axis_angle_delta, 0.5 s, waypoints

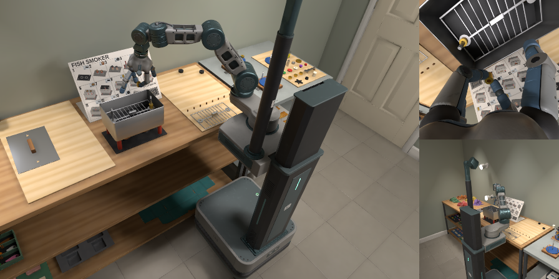R 514 400 233, 18 4 -98, 95 25 19, 12, tips 0 -15 156, 98 0 155, 0 16 156, -98 0 155. Base. Camera -645 931 1063, 55 -48 -68, -59 -80 9

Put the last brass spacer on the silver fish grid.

position: -7.2 16.7 1.1; rotation: 0.05 0.03 1.00 6.9; gripper: 0.0; thumb: 0.0 1.3 -0.7; index: 0.0 0.0 0.0; middle: 0.0 -2.0 -1.2; ring: 0.0 0.0 0.0
base: 0.0 0.0 0.0
